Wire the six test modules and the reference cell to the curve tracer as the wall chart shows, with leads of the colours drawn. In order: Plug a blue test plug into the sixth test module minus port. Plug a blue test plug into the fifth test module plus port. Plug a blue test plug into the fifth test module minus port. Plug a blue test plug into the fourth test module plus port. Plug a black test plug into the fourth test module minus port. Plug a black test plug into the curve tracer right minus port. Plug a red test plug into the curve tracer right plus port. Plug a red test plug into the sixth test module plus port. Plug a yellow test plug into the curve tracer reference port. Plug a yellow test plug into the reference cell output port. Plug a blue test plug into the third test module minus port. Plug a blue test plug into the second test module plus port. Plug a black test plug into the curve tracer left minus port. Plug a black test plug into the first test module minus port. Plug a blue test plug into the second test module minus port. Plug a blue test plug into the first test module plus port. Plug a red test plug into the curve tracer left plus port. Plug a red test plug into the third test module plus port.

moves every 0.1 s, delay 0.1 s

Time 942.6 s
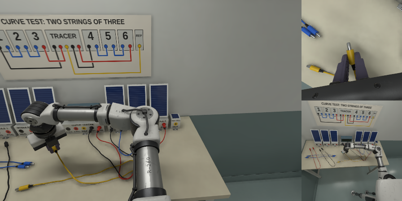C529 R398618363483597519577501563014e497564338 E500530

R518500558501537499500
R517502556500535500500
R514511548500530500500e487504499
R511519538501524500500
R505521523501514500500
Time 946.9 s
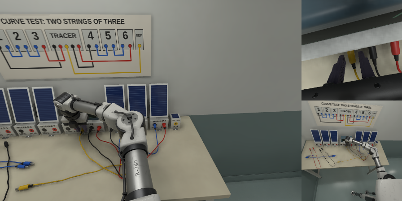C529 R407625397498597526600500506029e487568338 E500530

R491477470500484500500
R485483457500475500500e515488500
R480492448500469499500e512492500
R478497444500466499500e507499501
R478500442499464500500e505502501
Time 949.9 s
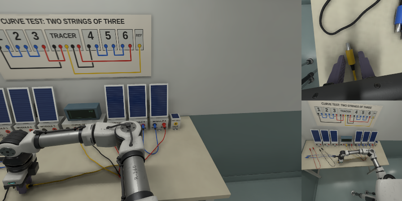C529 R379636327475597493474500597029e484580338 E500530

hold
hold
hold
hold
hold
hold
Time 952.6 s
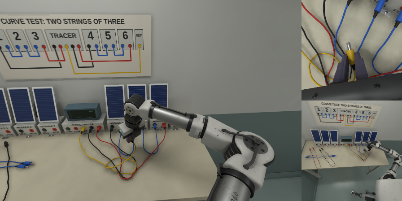C529 R485618373484597521580500560014e568570310 E500530

R563500529500520500500e518501479
R563500529500519499500e515499481
R563500529500519499500e512499484
R563499529501518499500e509501488
R563500528501517500500e508501489
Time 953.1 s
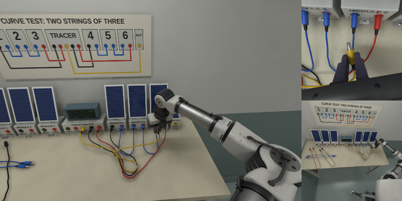C529 R518618388492597524596500529014e575570301 E500530

R561502528500516500500e504500494
R552510526500515500500
R539518522501512499500
R521523515501507499500
R508520508
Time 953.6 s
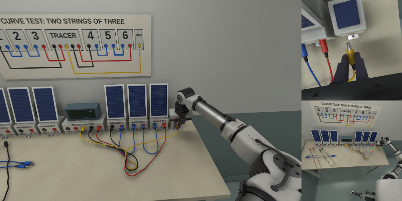C529 R542624399498597526600500506014e576574301 E500530

R501512503
hold
hold
hold
R500501501
R499501503
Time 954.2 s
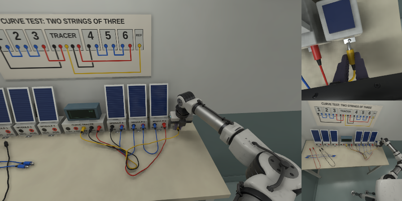C529 R542627400499597526600500506014e576575301 E500530

R499502504
R500501505
R500500505
R499499505
R499500506
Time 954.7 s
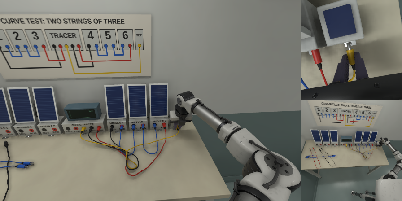C529 R542627402498597526600500506014e574576303 E500530

R500500506e496498506
R499500507e496496505
R499500507
R499500508
R499500508
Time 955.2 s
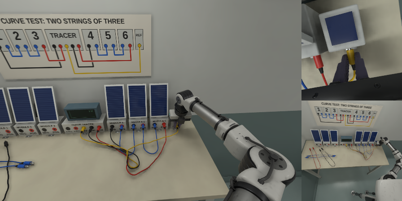C529 R542627405499597525600500506014e572575306 E500530

R499500510
R499500511
hold
hold
R499500505
R500500503
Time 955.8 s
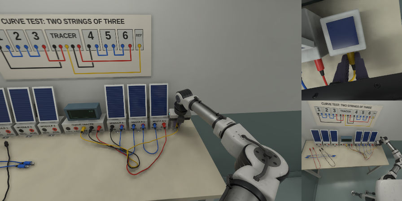C529 R542627406499597524600500506014e571575307 E500530

R500500500
R500500499
hold
hold
R500500499500500500515
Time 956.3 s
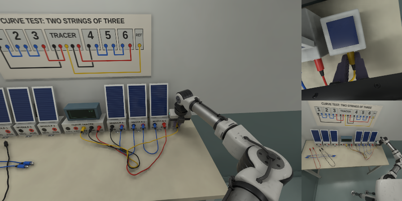C529 R542627406499596526600500506014e572575306 E500530

hold
hold
hold
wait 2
R499495499
R498484496
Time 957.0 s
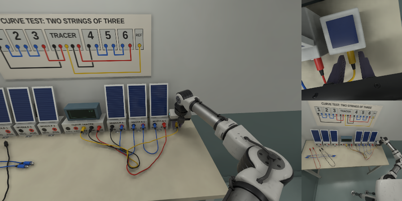C529 R542627405499597526600500506029e572575305 E500530

R495476490500505500500
R489477480500516500500e504481493
R481484472499526500500e505481490
R476492467499531500500e504483491
R474498464499534500500e501485495
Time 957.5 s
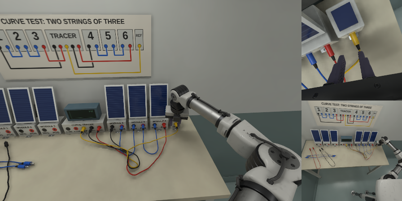C529 R534618395507597525597500474029e574567302 E500530

R472500463499537500500
R472500463499538500500
R472501463499539500500e492491508
R472501464500539500500e490488509
R473501465500539500500e488489511
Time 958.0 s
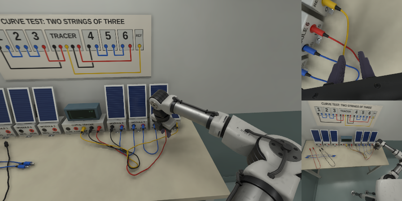C529 R520618376521596516559500419029e572561304 E500530

R475500468499538501500e488493512
R479500473499537501500
R483500478499535500500
R487500483499532500500e491495508
R490500488500525500500e492488504
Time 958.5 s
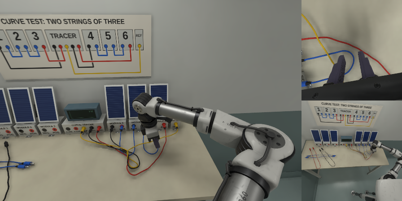C529 R510618363526597500499500400029e566558309 E500530

R495500494500513500500e496490501
hold
hold
hold
hold
B500502500
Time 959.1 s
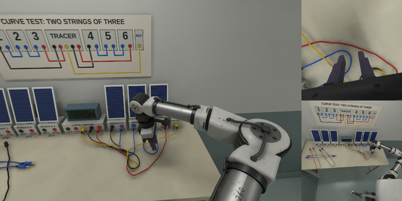C529 R508618361526597497487500401029e565556309 E500530

B500506500
R500500500 B500510501
B499513501
B499515501
B499518501
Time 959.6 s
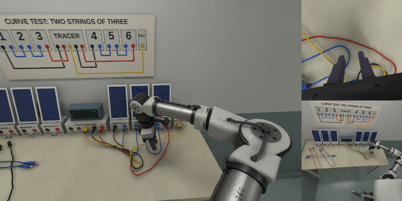C529 R508618361526597497488500401029e565556309 E500530

B499522502
B498525503
B498528503
B498531502
B498533502
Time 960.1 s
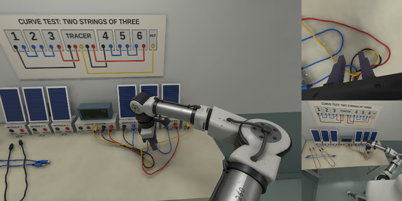C529 R508618361526597497488500401029e565556309 E500530

R499500500500501500500 B498535503
B498537504
R500500500 B497540503
B497541503
B497543503
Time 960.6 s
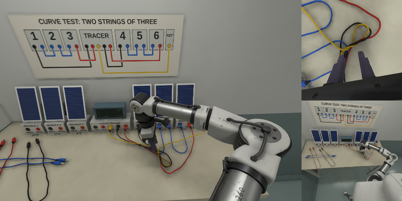C529 R508618361526597497487500401029e565556309 E500530

B497544504
B497545504
B497546504
B497547504
B497547504
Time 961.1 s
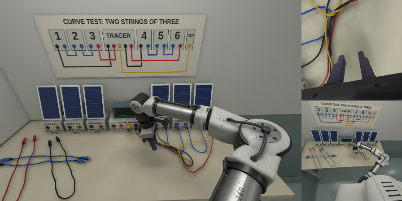C529 R508618361526597497487500401029e565556309 E500530

B497547504
B497547504
B497547504
B497546504
B497545504
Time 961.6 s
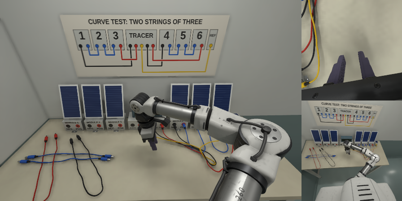C529 R508618361526597497487500401029e565556309 E500530

B497544504
B497543503
B497542503
B498540503
B498538503
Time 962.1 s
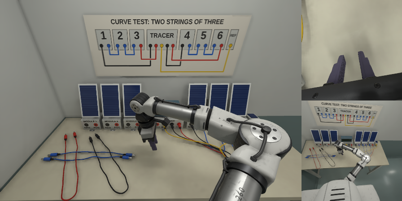C529 R508618361526597497487500401029e565556309 E500530

B498535503
B498533503
B498531503
B498528502
B498525502
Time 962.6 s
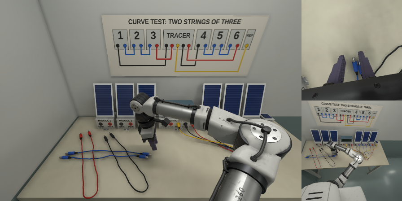C529 R508618361526597497487500401029e565556309 E500530

B498522502
B499519502
B499516501
B499513501
B499510501
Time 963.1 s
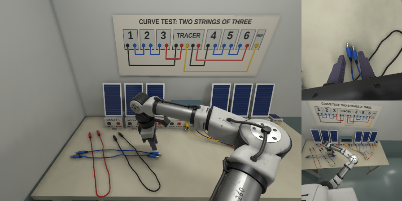C529 R508618361526597497487500401029e565556309 E500530

B500506501
hold
hold
hold
hold
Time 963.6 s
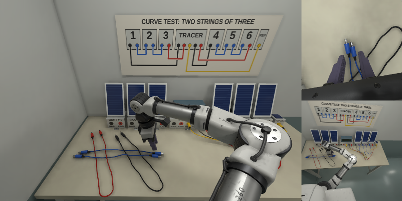C529 R508618361526597497487500401029e565556309 E500530

hold
hold
hold
R497505500500500500489
R493510500
R492512499
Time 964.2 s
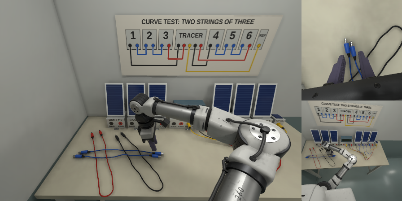C529 R507620361526597496487500401029e564557310 E500530

R492511499500499500500
R492511499
R492512500
R492512500
R492512500
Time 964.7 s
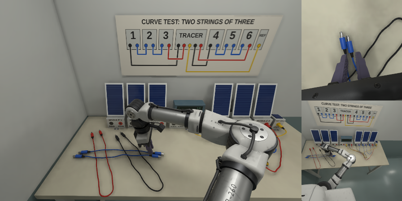C529 R503626361526597497488500401018e562560313 E500530

R493513499
R494513499500499500500
R496513500
R498513501e499503502
R500513500
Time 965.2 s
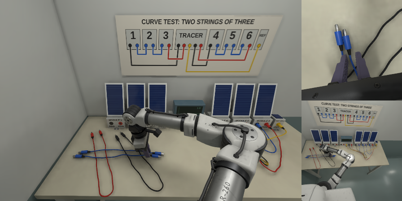C529 R500633361526597497488500401018e561564316 E500530

R500510500500500500504
R501506502
R504502504
R510501503
R515500500
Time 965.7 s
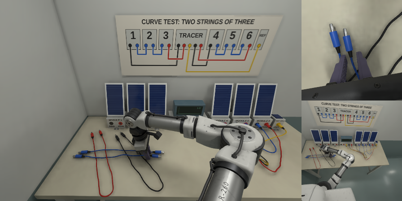C529 R502636362526596497488500401022e562565315 E500530

R517500498
R515501498
hold
R503501500
hold
